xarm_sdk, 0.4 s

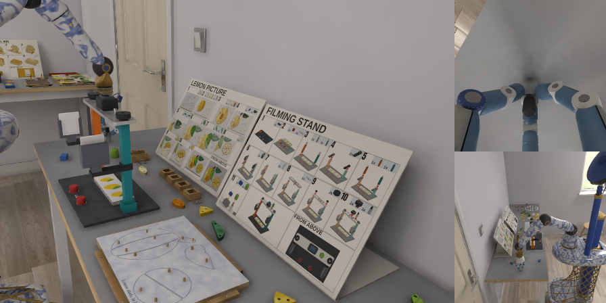R 539 163 38, 1 0 -100, 17 -99 0, 15, tips 0 -16 145, 13 7 145, -13 8 145. Base. Camera 167 -1270 476, 51 79 -33, 85 -53 4
arm.set_servo_cartesian([538.9, 162.7, 38.4, -179.8, -0.5, 9.5])
arm.set_gripper_position(89)
arm.move_thumb(0.0, -15.9, 145.2)
arm.move_index(13.0, 7.2, 144.6)
arm.move_middle(-13.4, 7.7, 144.9)
base.move(0.0, 0.0, 0.0)

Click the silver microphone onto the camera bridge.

arm.set_servo_cartesian([532.8, 121.2, 92.6, -179.8, -0.6, 2.0])
arm.set_gripper_position(1)
arm.move_thumb(0.0, -4.7, 140.4)
arm.move_index(-1.2, 0.3, 136.7)
arm.move_middle(1.5, -0.3, 137.1)
base.move(-0.1, 0.0, 0.0)
